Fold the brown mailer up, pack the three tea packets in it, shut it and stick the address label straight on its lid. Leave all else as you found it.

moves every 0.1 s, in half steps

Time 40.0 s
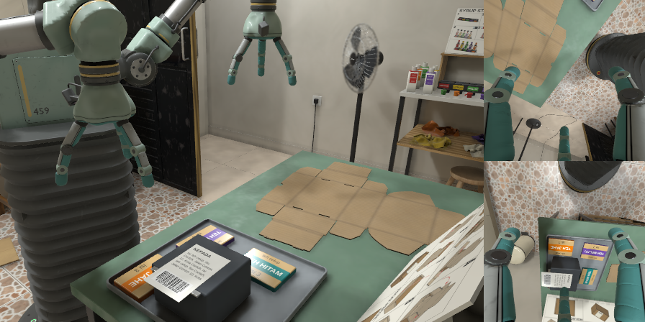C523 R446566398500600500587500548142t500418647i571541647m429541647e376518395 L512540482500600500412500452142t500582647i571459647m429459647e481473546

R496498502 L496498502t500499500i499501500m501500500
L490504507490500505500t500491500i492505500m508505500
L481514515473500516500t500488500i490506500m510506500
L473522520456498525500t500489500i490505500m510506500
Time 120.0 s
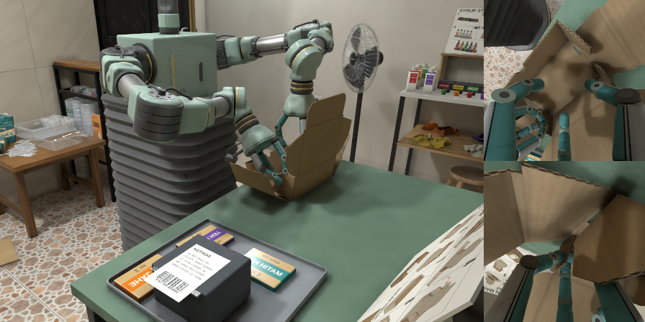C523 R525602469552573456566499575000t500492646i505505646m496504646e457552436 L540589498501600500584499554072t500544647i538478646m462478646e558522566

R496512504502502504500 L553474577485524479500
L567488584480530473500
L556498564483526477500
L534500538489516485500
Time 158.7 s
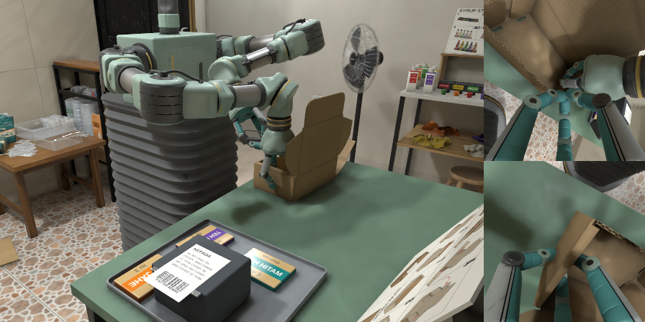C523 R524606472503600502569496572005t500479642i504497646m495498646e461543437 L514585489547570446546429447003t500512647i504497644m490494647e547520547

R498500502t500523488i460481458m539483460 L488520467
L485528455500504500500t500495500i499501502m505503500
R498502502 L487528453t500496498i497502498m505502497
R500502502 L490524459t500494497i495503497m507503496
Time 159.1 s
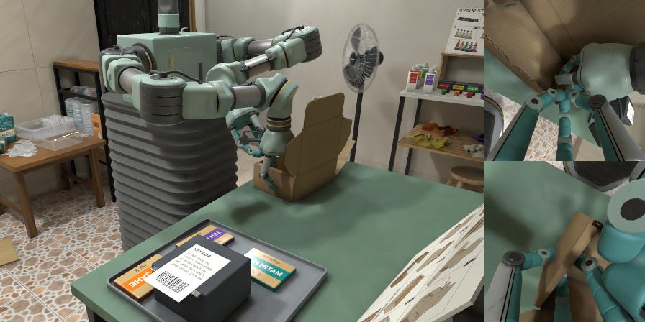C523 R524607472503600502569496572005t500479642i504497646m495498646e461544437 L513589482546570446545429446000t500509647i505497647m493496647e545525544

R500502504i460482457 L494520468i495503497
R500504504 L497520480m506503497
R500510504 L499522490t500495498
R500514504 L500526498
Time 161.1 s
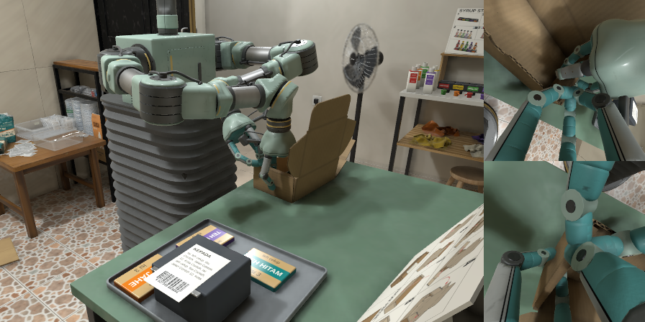C523 R524607472503600502569497572006t500478642i504497646m494497646e461545438 L511597480547568443543426448010t500516649i507511640m495508642e544535541

R500498502t500505499i478492485m522493486 Lt500465480i470502483m528505480
Rt500504499i480493487m520494488 Lt500465479i469502482m529505479
Rt500503500i481494489m519495490 Lt500464477i469503480m530506477
Rt500503500i482495489m518496490 Lt500463477i468503479m530506476
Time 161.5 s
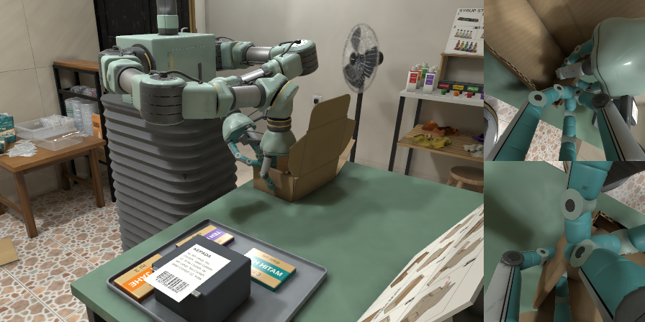C523 R524607472503600502569497572007t500476644i504497647m494498647e461544438 L511597480547568443543426448010t500516650i507512641m495509643e544535541

Ri482495490 Lt500462476i467504478m531506475
Ri483495490m518496490 Lt500462475i466504476m532507474
Rm517496491 Lt500461474i466504475m532507473
R500500502i484496490 Li465505475m533508472
L506534502t500460473i464505473m534508471
Rt500503499i484496491m517496491 L504536504t500459472i464505472m534508469
L504540504t500459471i463506471m535509468
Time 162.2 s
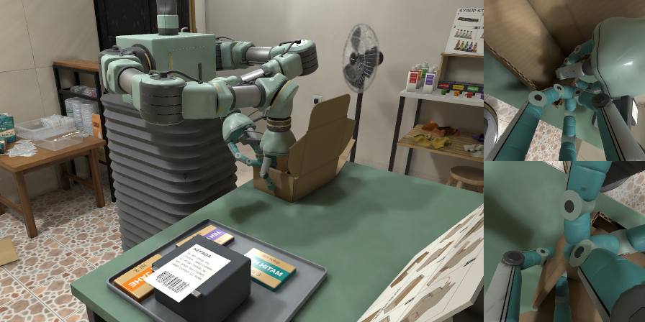C523 R524607472503600502569496572007t500476644i504497647m493498647e461544438 L511597480547567443543426448010t500516650i507512641m495509642e544535541

L504542504t500458470i463506470m535509467
Li462506469m536509467
hold
hold
L506544506
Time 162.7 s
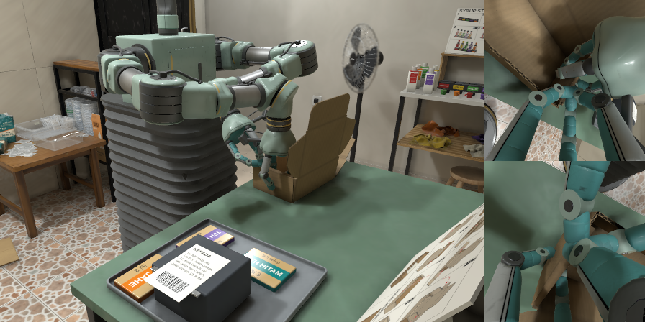C523 R524607472503600502569496573008t500476644i504498647m493498647e461544438 L511597480547567442542426448011t500516650i507512640m495509642e544536541

L504546506
hold
hold
hold
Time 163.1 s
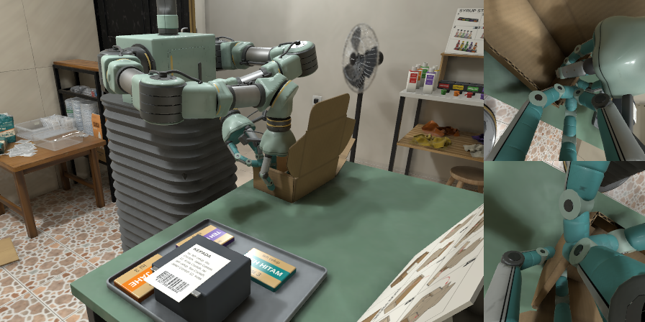C523 R524607472503600502569496573008t500476644i504498647m493498647e461544438 L511597480547566442542425449012t500516650i507513640m495510642e544536540

L504550506
L503552508
hold
L503552508
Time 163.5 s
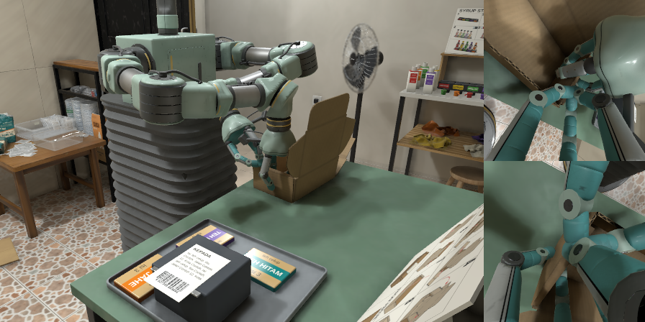C523 R524607472503600502569496573008t500476644i504498647m493498647e461544438 L510597480547566441542425449013t500517650i507513640m495510642e544536540

Lt500456469
hold
hold
L506536504
L508522500
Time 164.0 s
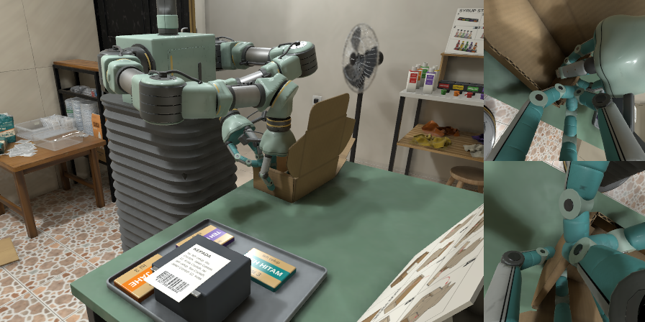C523 R524607472503600502569496573008t500476644i504498647m493498647e461544438 L510597480547566441542425449014t500518650i507514640m495511642e544536540

L510508499
L510496495
L510484493
L509476491m535510466
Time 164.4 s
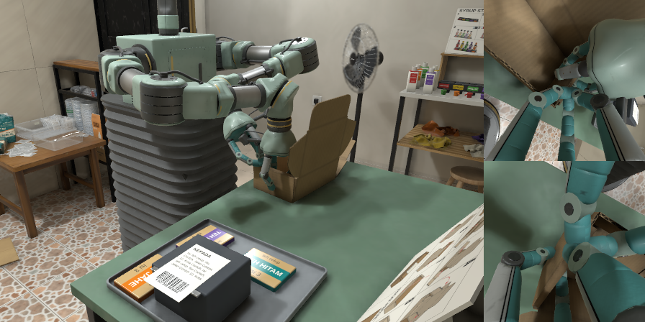C523 R524607472503600503569496572007t500476644i504498648m494498647e461544438 L511595479546570445544428446004t500513649i506508642m496505644e544533541

L508478495t500460471i462509467m535512465
Ri484496491
Li462511466
hold
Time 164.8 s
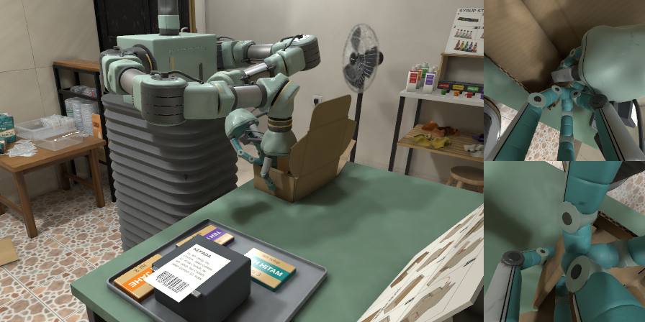C523 R525607472502600503569496573008t500476644i504497648m494498647e461544438 L512594478545570445545429446001t500512649i506507643m497504644e544531542

hold
hold
R500498502500500500500 Lt500462471i463511465m534514464
Lt500463471i463510465m533514464
Li464509465
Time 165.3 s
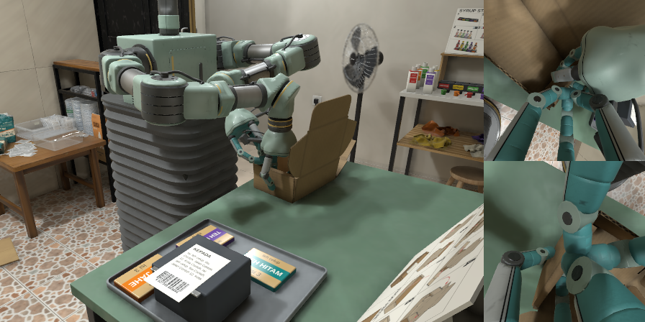C523 R524607472502600503569496573008t500476644i504497648m494498647e461544438 L512593478545570445545429446001t500512649i506507643m497504643e544531542

Lt500464472m532514465
Lt500465472i465509466m532514465
Lt500469476i469507472m528511471
R498500504498500498500 L500500504t500475482i474503481m522508480
R498500504496502498500 Lt500482488i481500489m516504488
Lt500489493i488496495m509500495
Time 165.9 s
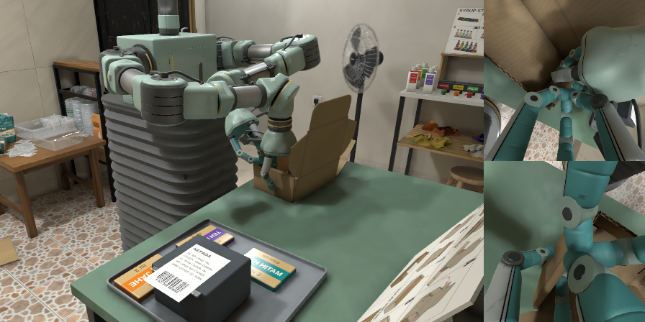C523 R524607472502600503569496573008t500476644i504497648m494498647e461544438 L512593478545570445545429446000t500510647i506505641m496502642e544531542

R498500504 Lt500499500i504487505m495493504
Li505487505m495493504
Li506488504m495495503
Lm498499501
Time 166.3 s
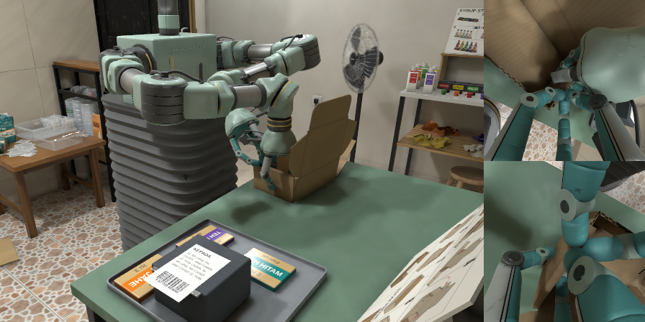C523 R524607472503600502569497572008t500476644i504498648m494498647e461544438 L512593478546570445545429446003t500509647i509496644m491494646e544531542

Lt500500501i504495502
Lt500513500i508492503m492496500
L500498502t500523499i513492501m486492500
L500496502t500529498i518490501m480488501
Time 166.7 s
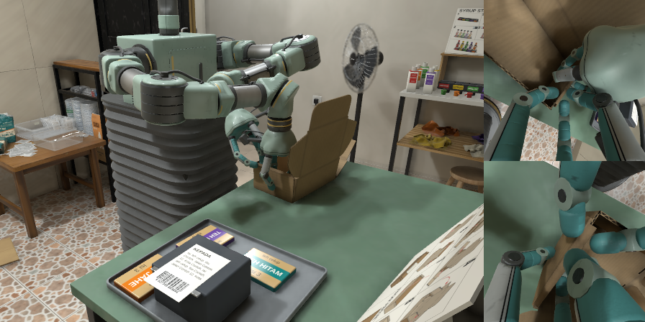C523 R524606472502600503569497572008t500476644i504498648m494498647e461543438 L512594479545571445545429445019t500515645i516490646m485491646e544531542

L502490498t500539497i524486500m478487500
L504484498t500546497i531480500m477487500
Rt500503500 L506474498t500547497i536475497m477487500
L512458507t500541498i532476496
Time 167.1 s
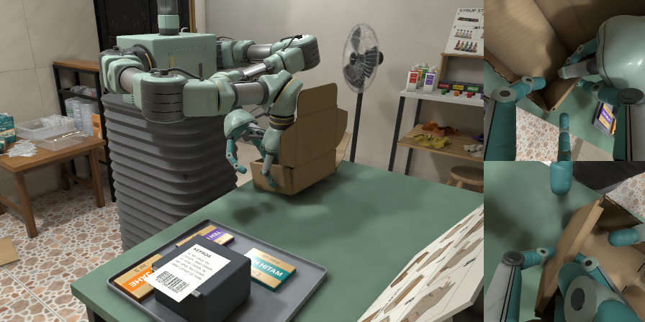C523 R525604471500600506569495573007t500476644i505498648m494498647e461542438 L511595480545571446544430445078t500542643i544480646m458475647e544531542

L520436529t500537497i524480495m492495500
L531424552496494504500t500536496i516484495
R493520510489502491500m517495491 L544430561497482512500t500533495i506490497m500500499
Rt500504498 L560444560497466520500t500532495i498496499
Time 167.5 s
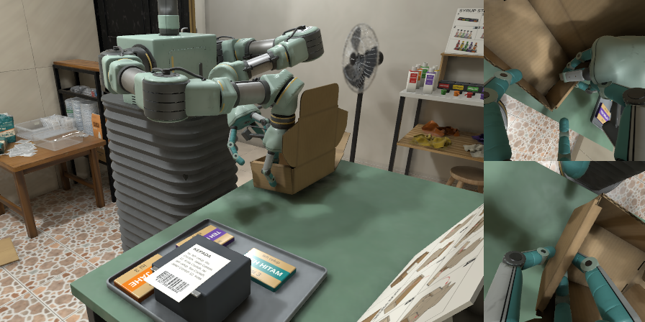C523 R526604473500600506569496572007t500476645i505498648m494498647e463542439 L513589486543573447547432444110t500553645i567461642m450471647e547524547

L585456555494444530500t500532495i489504503
L607466553494426538500t500533494i486509504e552478591
R500498502500500500500t500504499 L500498502500500500500t500537494i489509504m498499501e506506504
Lt500541493
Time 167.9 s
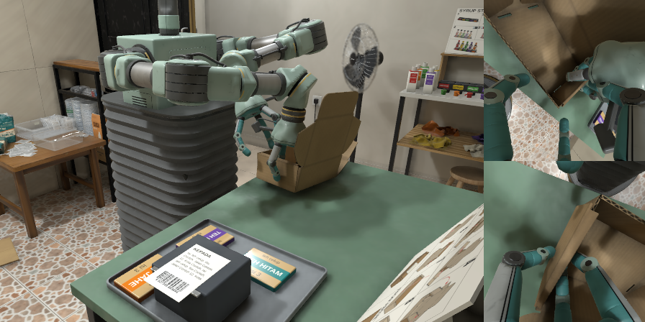C523 R528602475488599493573514567007t500476645i505498648m495498648e473535447 L517587491540581457560441446101t500554646i555467645m450471646e550521552

Lt500538491i497503501m499500500
R486500499515492483500 L481502487495512490500t500539491
L483502487
L487500489493508492500t500518498i496503500m503502500
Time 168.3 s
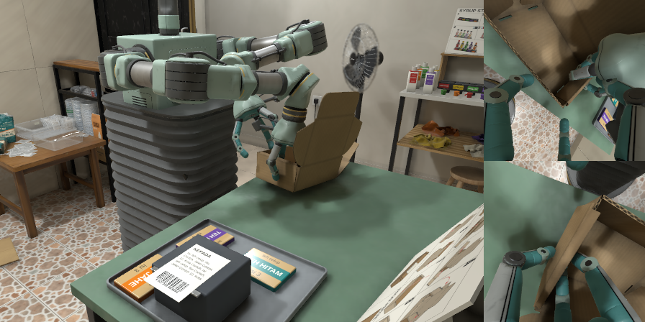C523 R527602475487599496573512567007t500476645i505498648m495498648e472535445 L516587491540580455557440443105t500563646i552470646m449470646e550522551

L489496489t500489501i489507500m511506500
R496506508501494486500 L487496491t500485501i489507500m511506500
L478502495t500488500i489506500m511506500
L476506499t500493500i489506500m510506500
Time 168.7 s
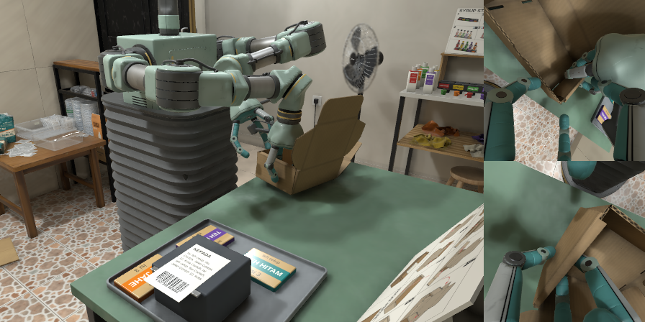C523 R527603475493600502572503570007t500476645i505498648m494498648e468538442 L514588489541578452554437444085t500555647i543475646m458476646e548522549

L480506499t500495500i490506500m510506500
L488504501t500494500i496503500m504503500
Lt500489500i496503500m504502500
Lt500488500m502501500
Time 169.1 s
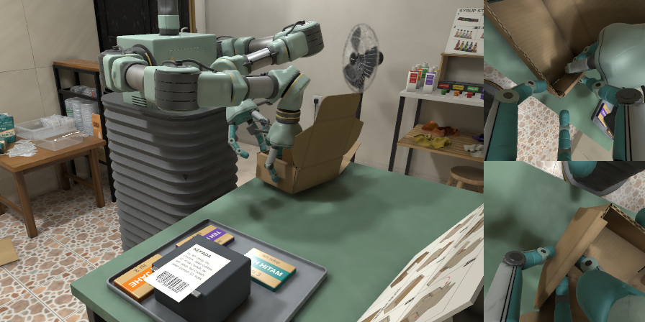C523 R527603475495600501571502570007t500476645i505498648m494498648e468539442 L511589489541578452554437445064t500544647i534480647m467481647e547522547

Lt500497500i493504499m507504499
Lt500487496i480512493m519511493
Lt500478492i470518486m529517486
R498498502 Lt500499501i506497502m494496502
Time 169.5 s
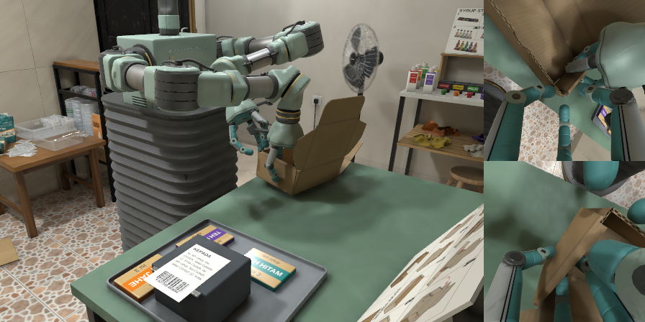C523 R527603475496600501571502570007t500476645i505498648m494498648e468539442 L511589489541578452554437445036t500532645i520488643m481489643e546522546

Li519490506
Li521488507m481489507
hold
Lt500501500i505497501
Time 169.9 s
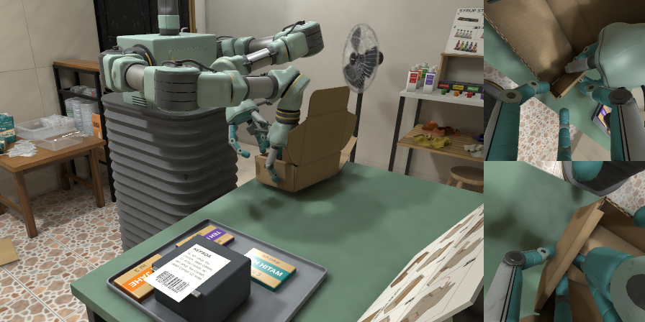C523 R527603475496600501571502570007t500476645i505498648m494498648e467539442 L511589489541578452554437445054t500535647i531482646m471483646e546522547

L500496504
R498498502500500498500 L497492514
R498502500 L496486526
R498504500500498496500 L494480536
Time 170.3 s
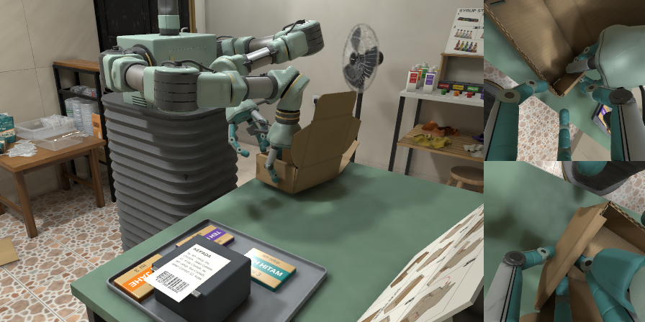C523 R527603475496600501571502570007t500476645i505498648m494498648e467539442 L511588490541578452554437445056t500535647i533481647m470482646e547521547

R498506500 L497478542500498500500i499500500
R498506502500498496500 L507478543500494504500i498501500
R498506500500498496500 L523482542500486508500i497501500
R498506500500498496500 L542486539501478514500
